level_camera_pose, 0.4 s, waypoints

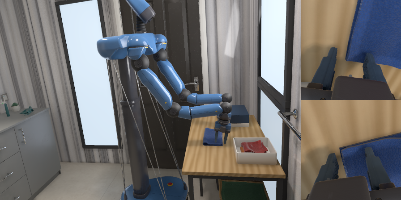R 378 684 1427, -17 98 4, -95 -17 25, 46. L 450 684 1644, -17 98 4, -95 -18 25, 46. Base. Camera 712, -3 25 97, 99 11 0
R595671607483598504405483525046 L613671661483598504405482525046 B500500500

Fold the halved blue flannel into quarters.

R596659605500600500403500523046 L614659660500600500403500523046
